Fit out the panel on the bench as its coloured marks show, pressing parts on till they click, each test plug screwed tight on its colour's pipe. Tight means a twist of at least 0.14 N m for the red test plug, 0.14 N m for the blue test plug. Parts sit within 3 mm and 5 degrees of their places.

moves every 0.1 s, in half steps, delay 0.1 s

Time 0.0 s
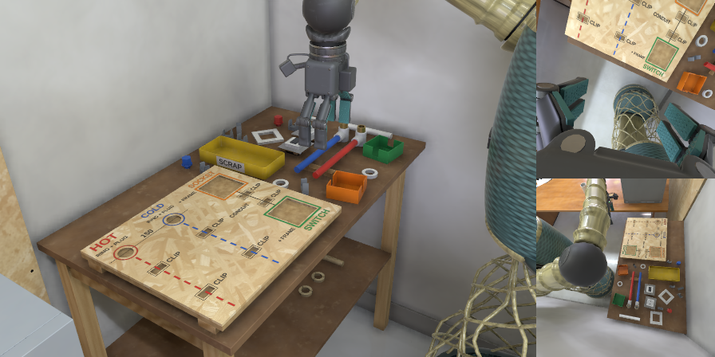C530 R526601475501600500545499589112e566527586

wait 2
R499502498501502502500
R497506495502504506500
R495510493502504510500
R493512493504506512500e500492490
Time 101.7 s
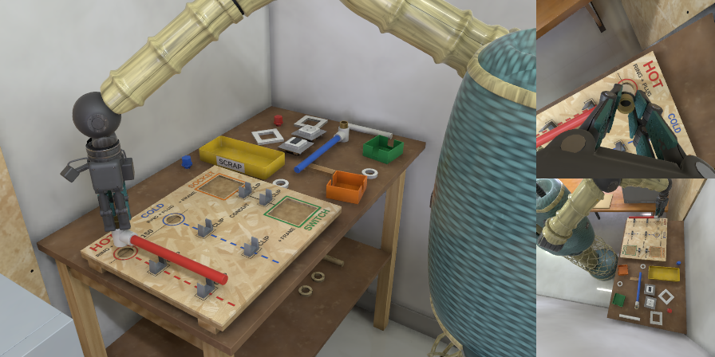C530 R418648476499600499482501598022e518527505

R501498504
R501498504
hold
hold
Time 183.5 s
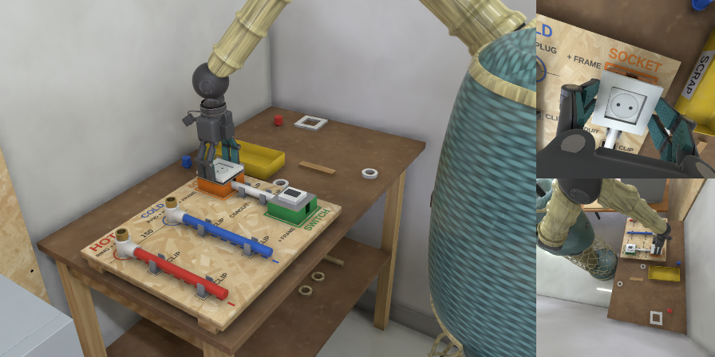C530 R465658546500600498557502582085e544510535

R500520497
R499528498
R500534500
R500534500
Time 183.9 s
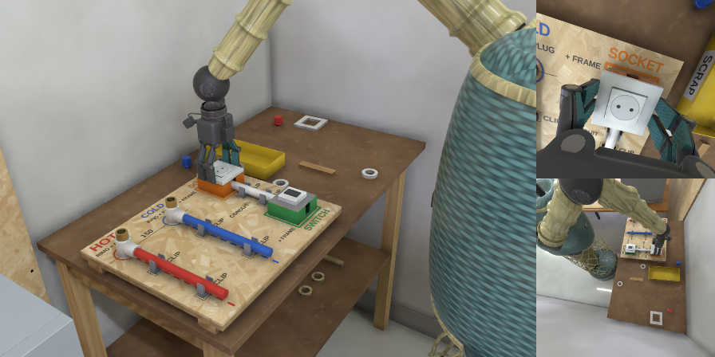C530 R465659545500600499557501582085e542511534

hold
hold
R500522500500500500500
R500508500
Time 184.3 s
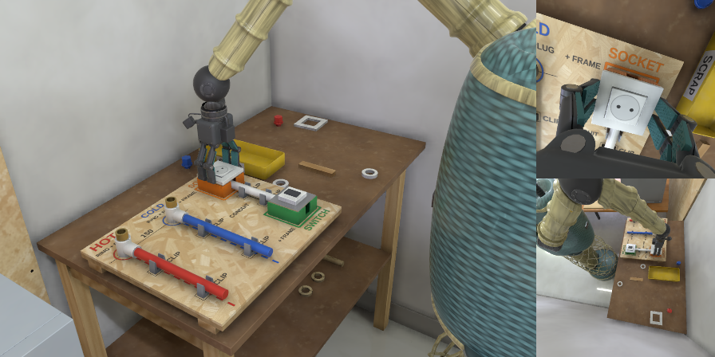C530 R465659545500600499557501582085e542511534

R500500500
R500496500
R500494500
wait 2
R499494498500500500513
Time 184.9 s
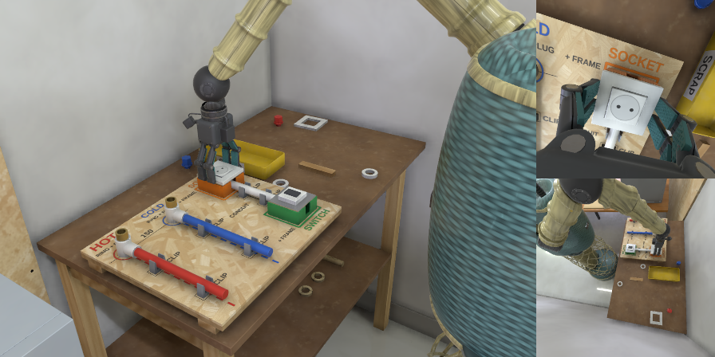C530 R465659545500600499557501582085e543510533

hold
hold
hold
R503494505500502500500
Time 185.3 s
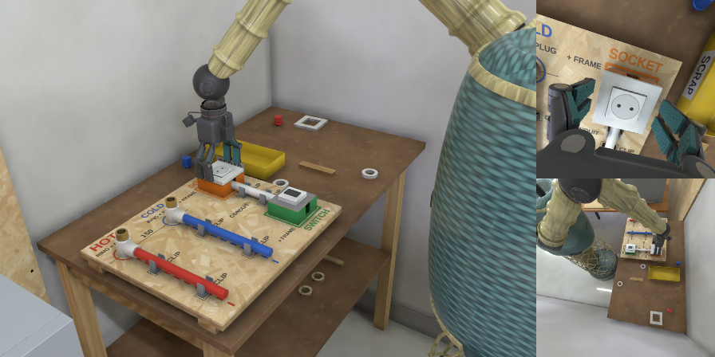C530 R465658545500600499557501582098e543510533

R509478513500506500500
R521470534500512500506
R536472558500522500500
R545484578500530500500e539488534
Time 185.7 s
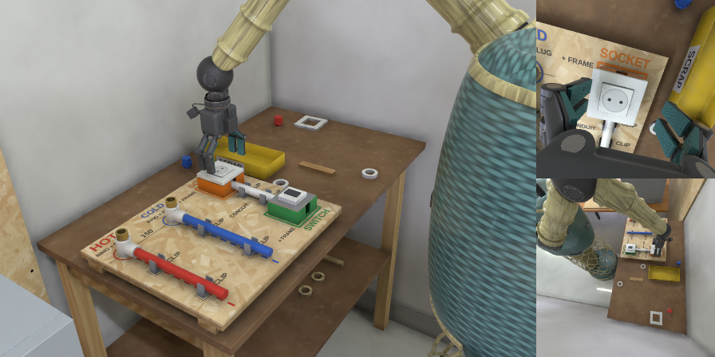C530 R469653553500600499565501576104e548506535

R551494589500534500500
R554498594500534500500
R555498591500534500500
R555498591502536499500
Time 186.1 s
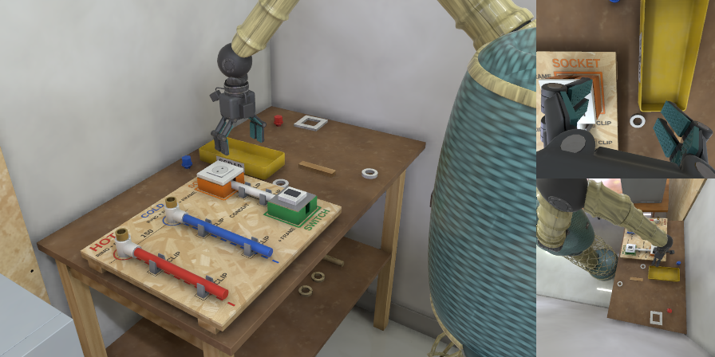C530 R480653572499600499582501557104e556505544

R553500592502536499500
R553500592502534499500
R555500591502534499500
R555500591500536500500e528510536
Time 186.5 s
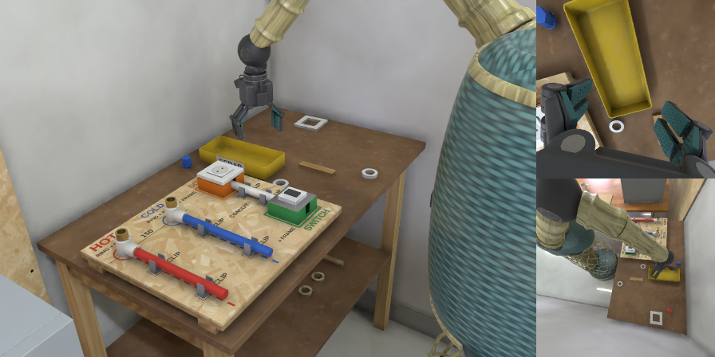C530 R491653590500600499593501537104e560506548

R555498591500536500500e529512538
R556500593502534499500e527512535
R554500594502534499500
R552498591502536499500
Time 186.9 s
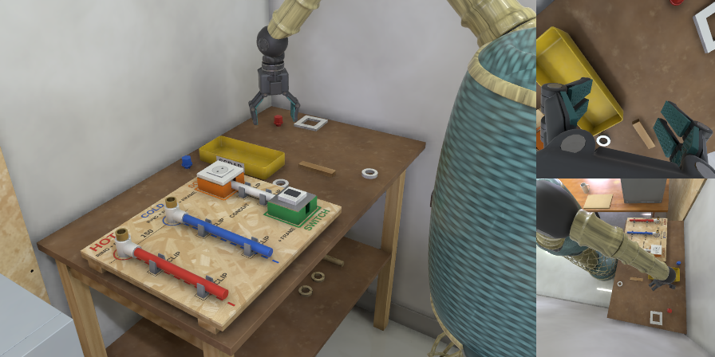C530 R502653611500600499599500511104e567508556

R553498590502536499500
R553498590502534499500
R555500591500534500500
R553500592503534500500
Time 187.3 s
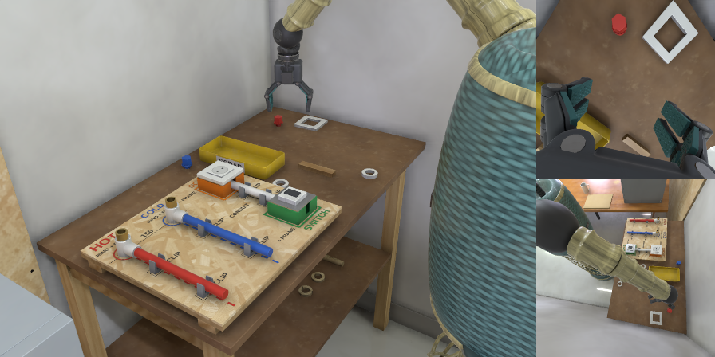C530 R514653631500600499599500484104e571512563

R555500591503534500500
R551504586502534499500e521532537
R548518581502532499500e516542540
R538538568501526502500e505548535
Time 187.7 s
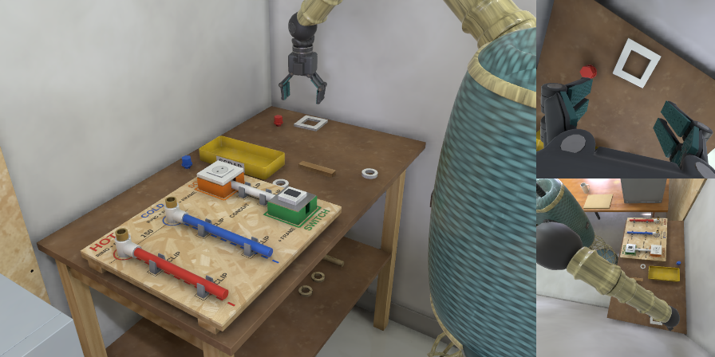C530 R525654650500600499591500459104e576518571

R529558551501518502500e497554534
R518560529502512499500e492548527
R508550511
R501532502
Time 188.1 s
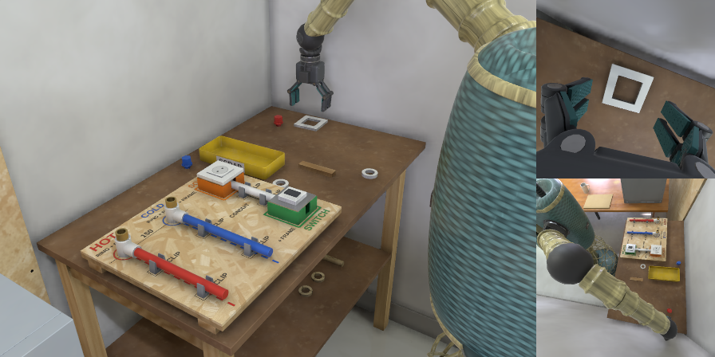C530 R531666661500600499585499447104e576529579

R499512498
hold
hold
hold
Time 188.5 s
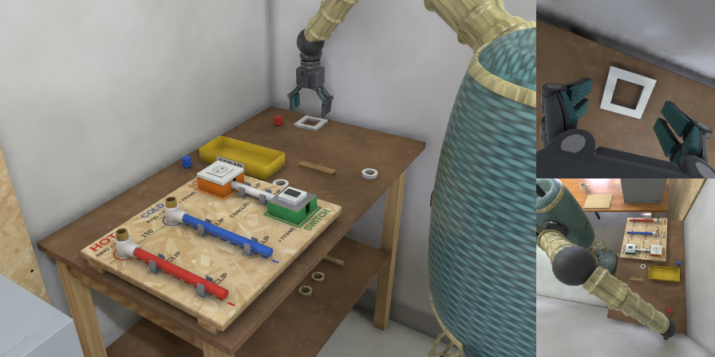C530 R531668661500600500585500448104e575532580

hold
R502510499500502500500
R503524500
R504536502
R503538500
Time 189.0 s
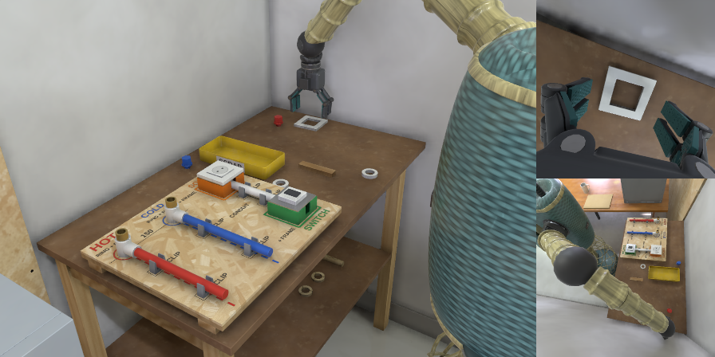C530 R532671661500600500585500447104e574534581

R502534499
R502522499
R502512499
hold
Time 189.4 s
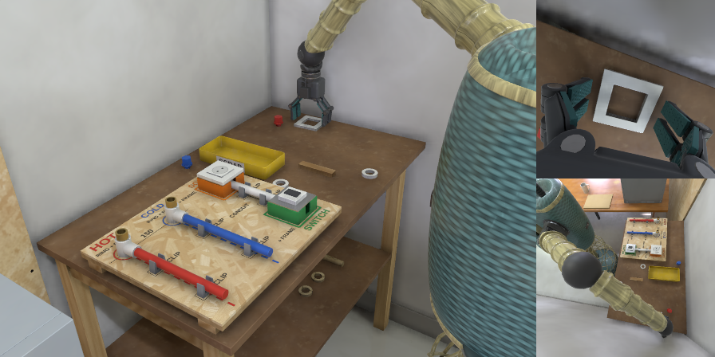C530 R532678661500600500585500447104e573538582

R499498498
R499496498500500500474
hold
hold
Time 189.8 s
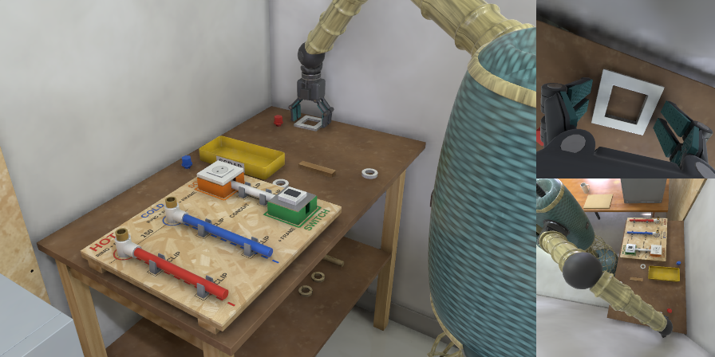C530 R532679661500600500585500447104e573539582

hold
hold
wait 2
R499500498500500500490
hold
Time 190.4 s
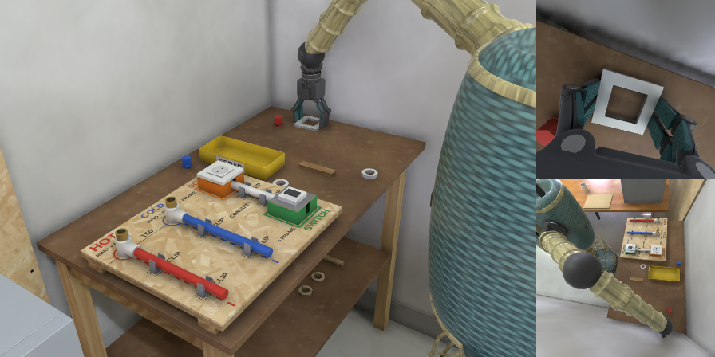C530 R532678661500600500585500447085e573539582

hold
hold
hold
R502478499
R502452499
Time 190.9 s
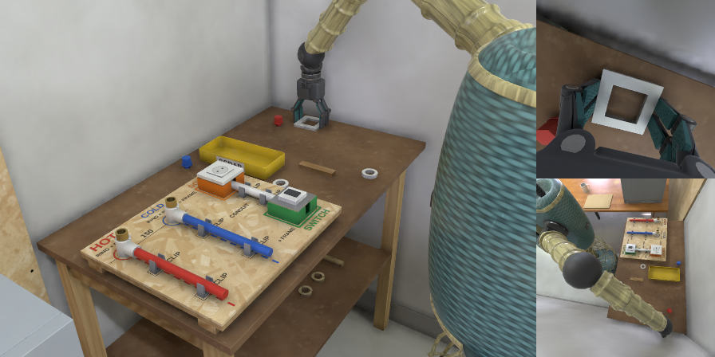C530 R532677661500600500585500447085e574538582

R500420497
R500402493
R495396479500496500500
R494404460500488500500
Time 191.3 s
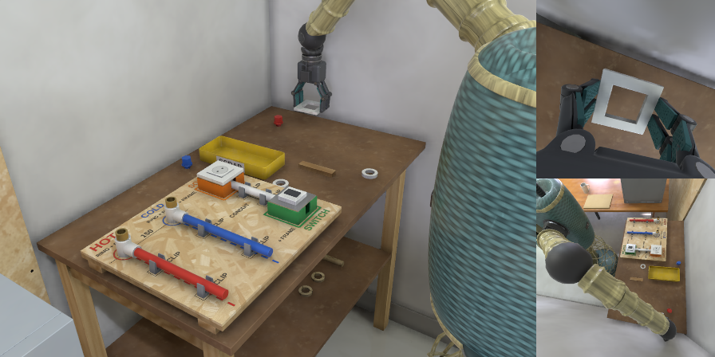C530 R532661660500600500585500447085e576529578

R492428433502480499500
R487454412502474499500e515430452
R483478397500470500500
R483494392499470498500
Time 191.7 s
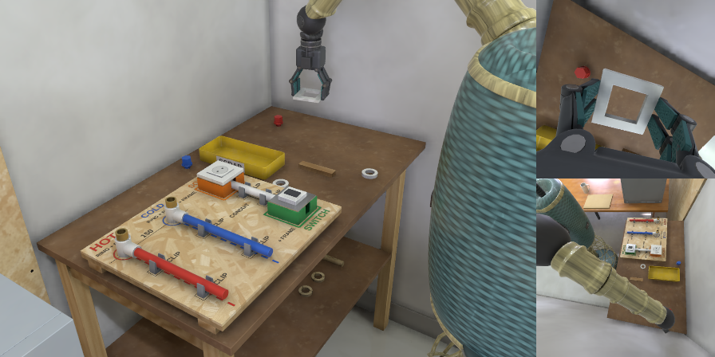C530 R529647642499600502593501464085e580509566

R483502389499468498500
R482502388500466500500
R484498387500468500500
R485498388500468500500
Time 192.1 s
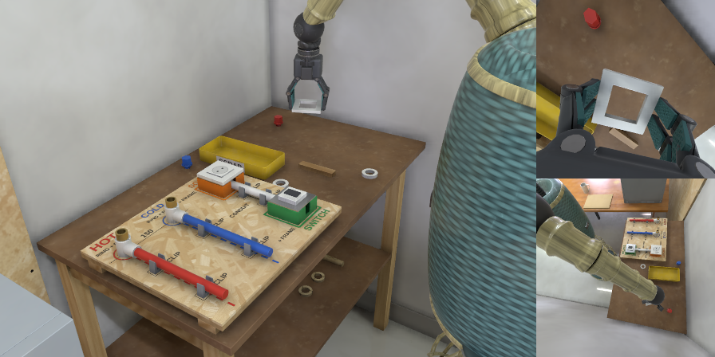C530 R526647621499600502599501485085e580502559

R483500389499468498500e500468461
R482500391499468498500e497470461
R483500389500468500500e492472457
R483498389502466499500e490472455
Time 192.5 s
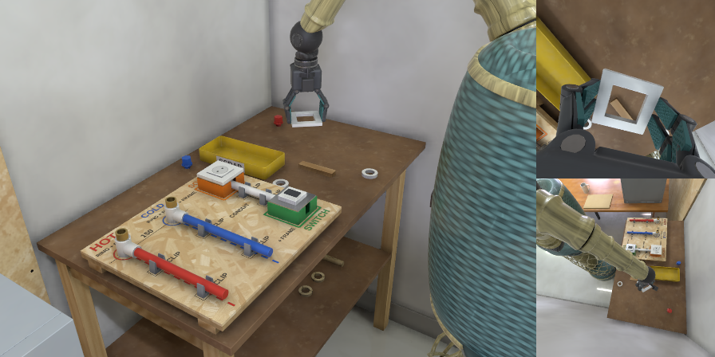C530 R522647594499600503599501513085e578492546

R483500389500468497500e488476455
R482500391499468498500
R482500391500468500500
R483500389500468500500
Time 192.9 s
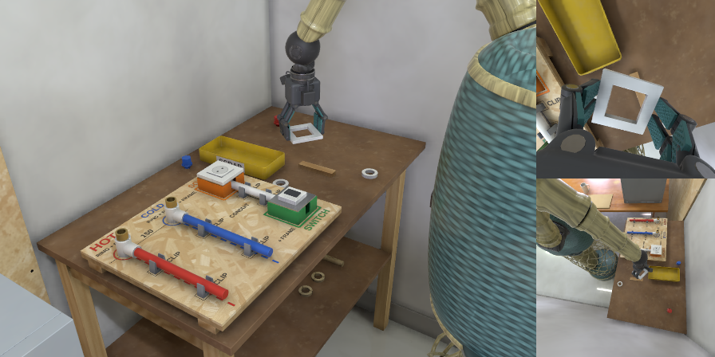C530 R519647573499600504594499534085e575488538

R482500388500468500500
R482500391500468500500
R483500392500468497500
R483500389500468497500
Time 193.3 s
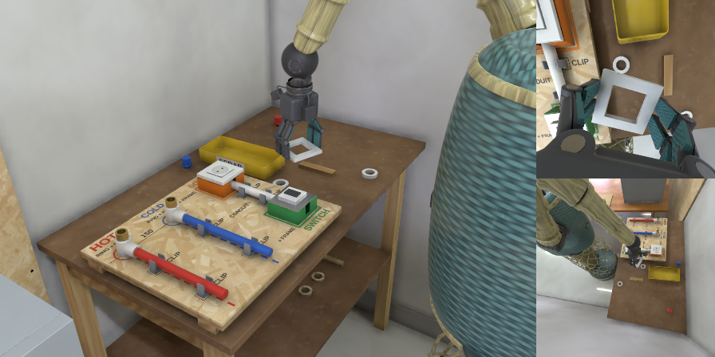C530 R515647546499600505581498558085e569483521

R482500388499468498500
R482502391500468500500e484492453
R483508397500468500500e477498453
R486518407499472498500e469504456
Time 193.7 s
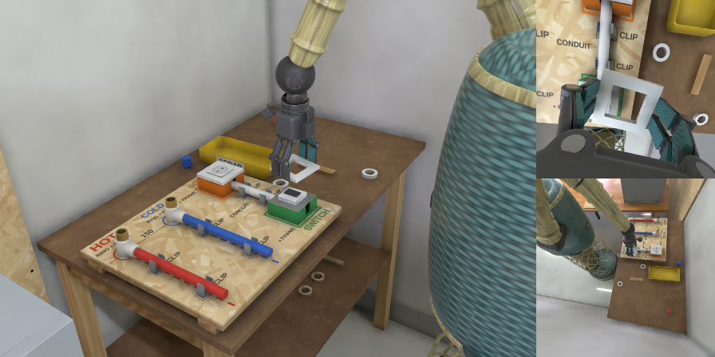C530 R512648525498600506567497574085e565482511

R488526435499482498500e466512470
R493530466500490500500e470516485
R498520487e482510498
R500506497e495504503
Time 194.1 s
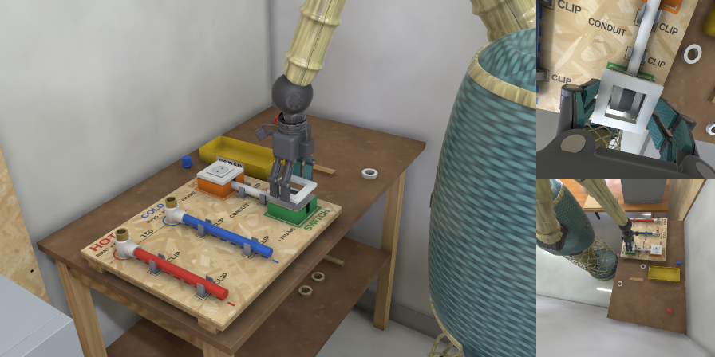C530 R511653513499600506557496582085e558484503

Re502500503
hold
hold
R501502502
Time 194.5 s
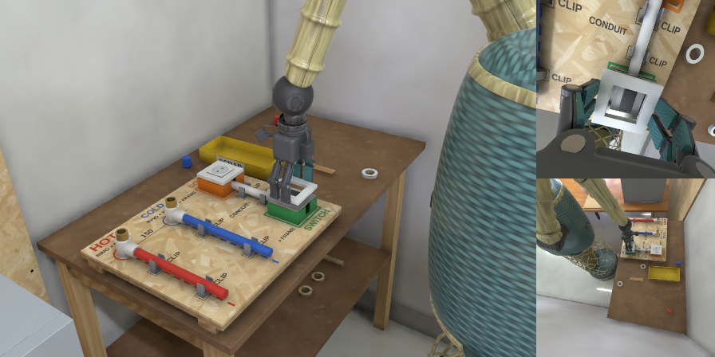C530 R511653513498600506557496582085e558484504

R503506500
R503512500
R501514502
R499510506
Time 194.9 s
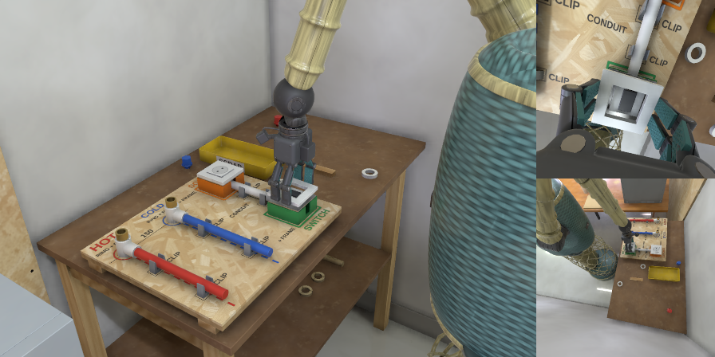C530 R511655513498600506557496582085e556485503

R497506510499500498500
R499506508493500497500
R499510506489500498500
R500514503492500499500
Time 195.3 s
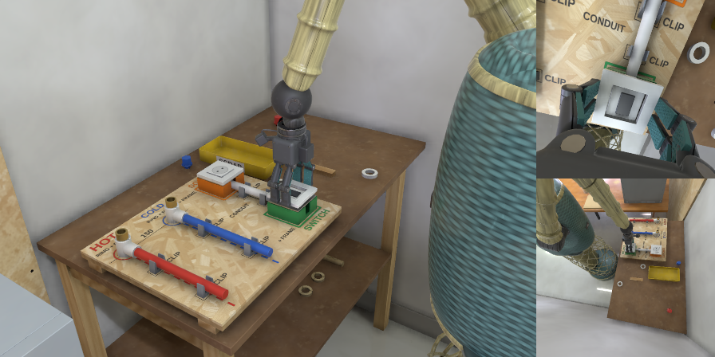C530 R511657514500600501557499582085e556488512

R500518497497500500500
R500520497
R499520498
R500526500
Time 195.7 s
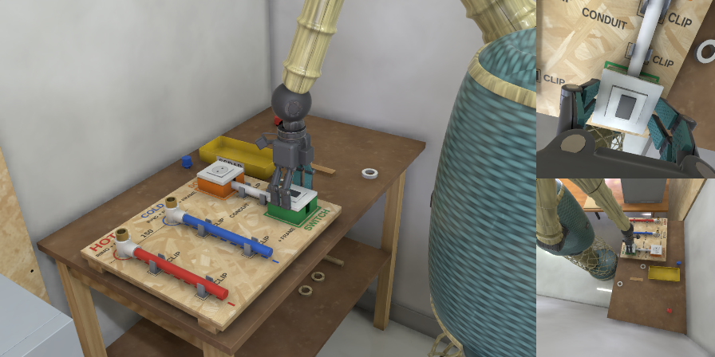C530 R511659514500600500557500582085e555489513

R500534500
hold
hold
R500522500
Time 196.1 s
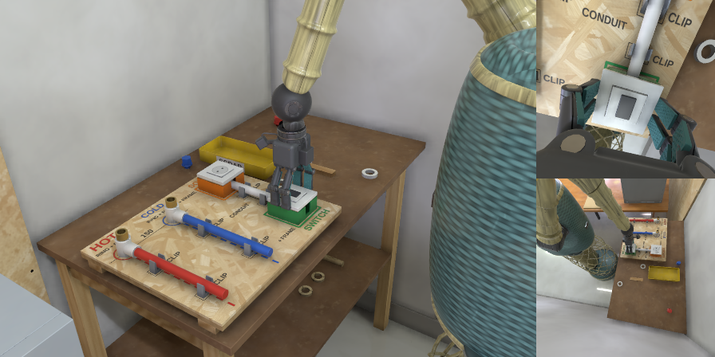C530 R511659514500600500557500582085e555489513

R500508500500500500500
R500500500
R500496500
R500494500
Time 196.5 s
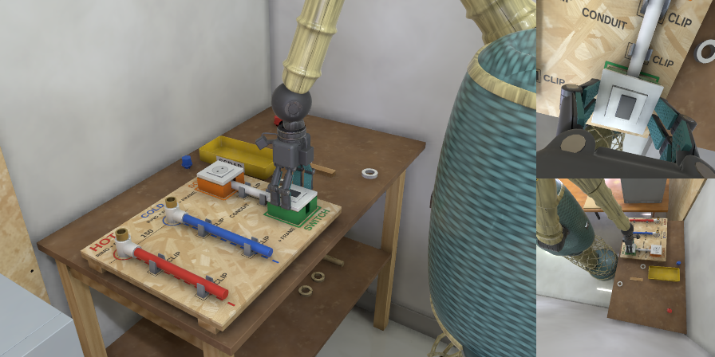C530 R511659514500600500557500582085e555489513

hold
hold
R499494498500500500513
hold
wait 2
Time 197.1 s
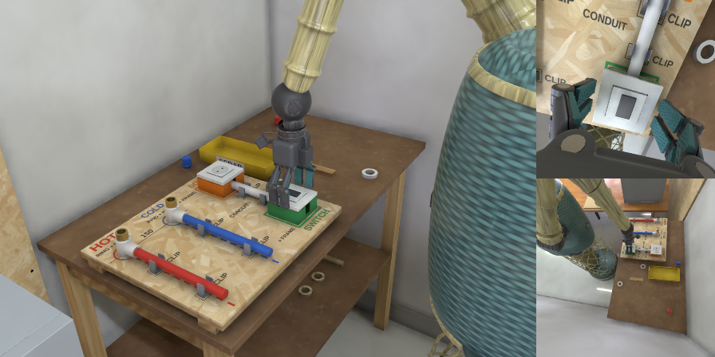C530 R511658514500600500557500582099e555489513

R500490503
R500470507
R497454524
R495446552
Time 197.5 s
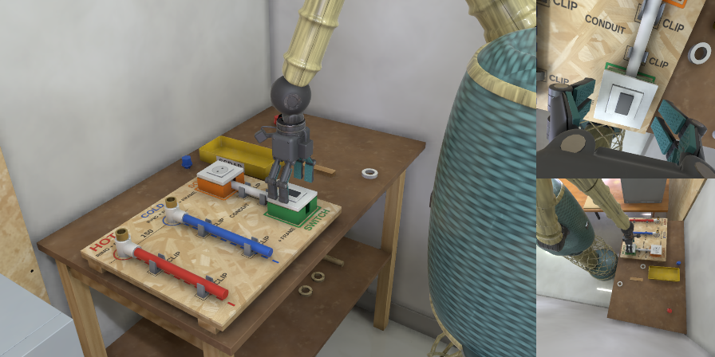C530 R510654515500600500557500582098e559487513

R490456580500500500464
R488476597
R487492602
R486500605
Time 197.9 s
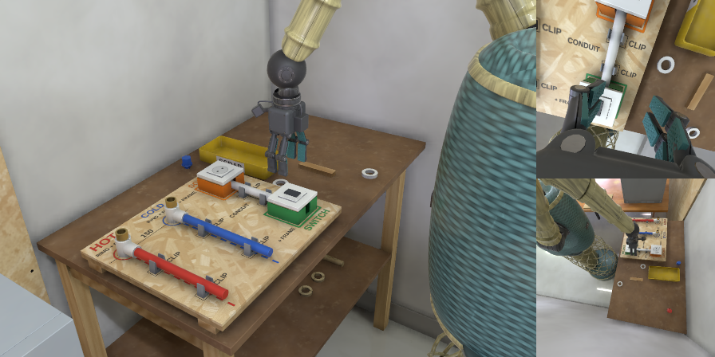C530 R508646533499600500557501582062e569484524

R487514602502500499500
R486532598
R488556580e477550558
R491576553
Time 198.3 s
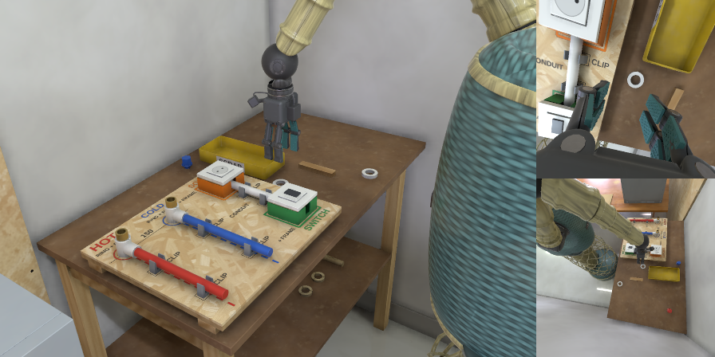C530 R505653556500600499557500582062e570494542

R496576525
R497558507
R500534500
R500514497
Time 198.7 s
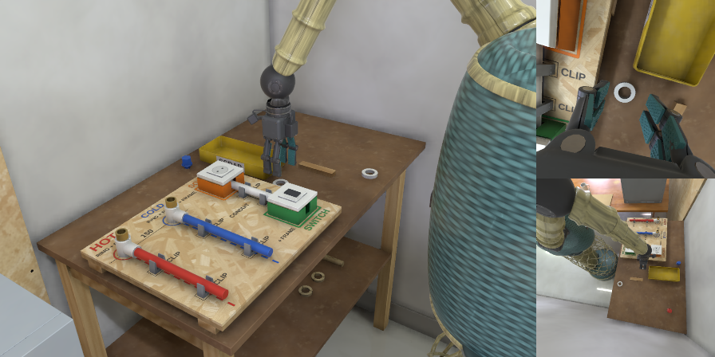C530 R504665560500600500557500582062e563502546

hold
hold
hold
R499512498
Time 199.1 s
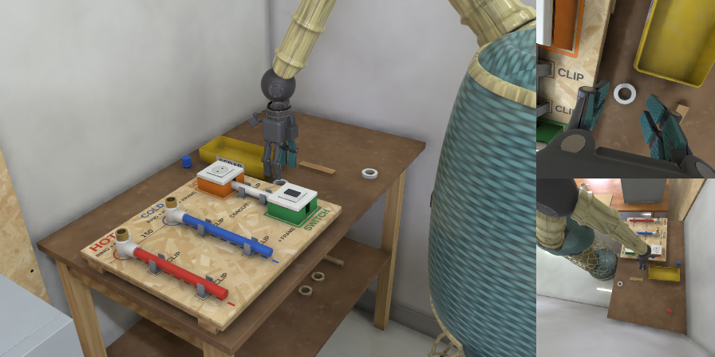C530 R504666560500600500557500582062e561503546

R497526500
R497538500
R499540498
R500534497
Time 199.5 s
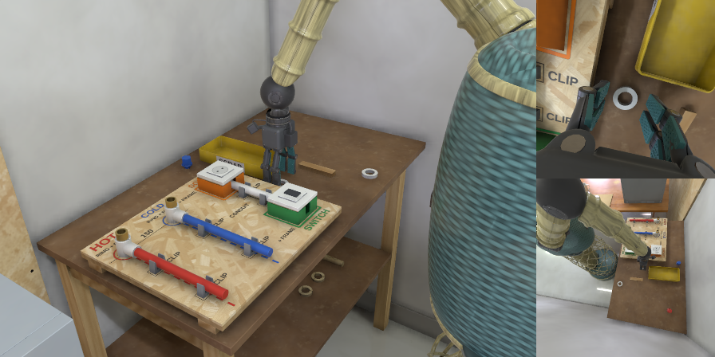C530 R504672559500600500557500582062e558506546

R499524498
R500512500
hold
hold
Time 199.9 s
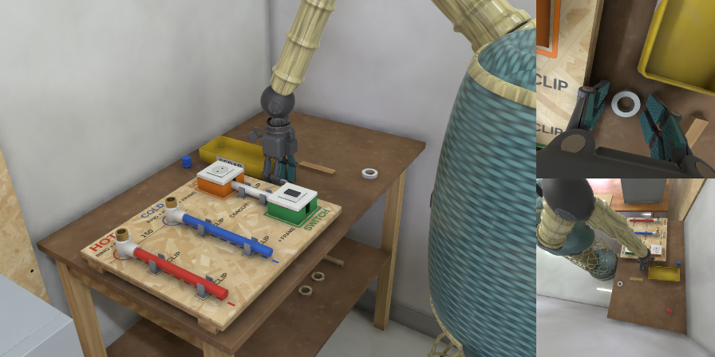C530 R504677559500600500557500582062e554510547

R500500500500500500470
hold
R499500498
hold
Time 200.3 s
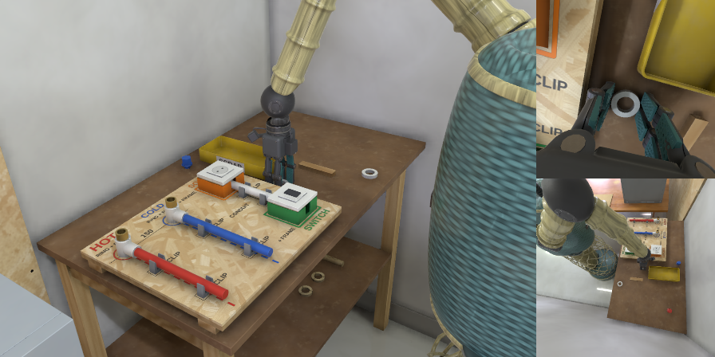C530 R504676559500600500557500582040e554510547

hold
hold
hold
R500498500500500500490
hold
